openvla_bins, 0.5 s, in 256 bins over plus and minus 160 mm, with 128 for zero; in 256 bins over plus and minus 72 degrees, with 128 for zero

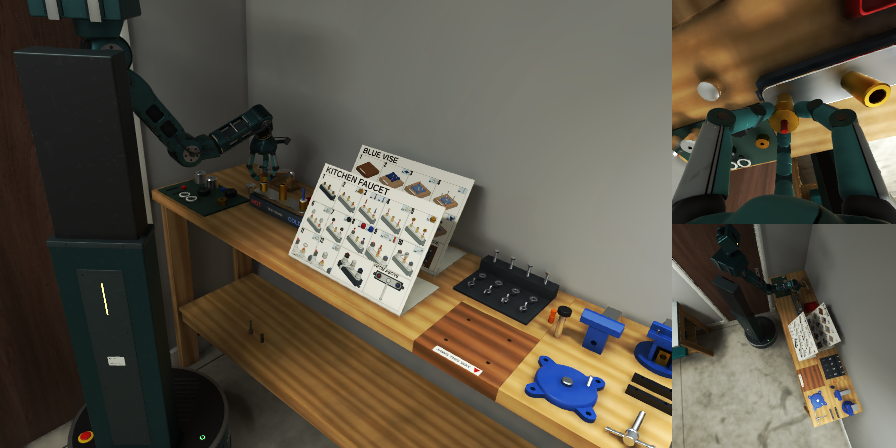R -257 -172 1796, -5 89 45, -2 45 -89, 29, tips 0 -22 152, 19 11 152, -21 12 152. Base. Camera 791, 5 -89 -45

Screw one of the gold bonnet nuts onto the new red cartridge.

127 138 133 128 128 128 24 128 128 128 128 128 128 128 128 128 128 128 128
